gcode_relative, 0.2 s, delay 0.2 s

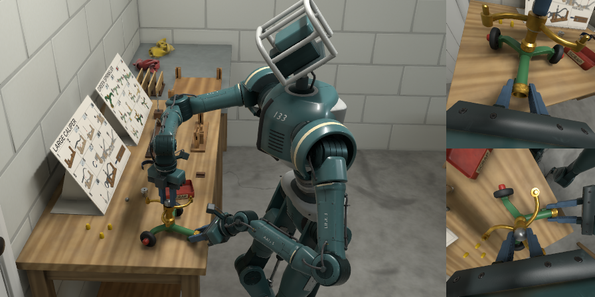R 457 -18 129, -1 -1 -100, -73 68 0, 25. L 384 48 24, 60 -56 -57, -68 -73 1, 31. Base. Camera 702 1311 1111, -26 -82 -51, -95 30 1

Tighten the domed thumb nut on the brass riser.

T1 G91 G1 X0.2 Y0.6 Z0.0 A-0.1 B-0.4 C-23.4 S15.9
T2 G91 G1 X0.0 Y0.0 Z0.0 A0.0 B0.0 C0.0 S20.2
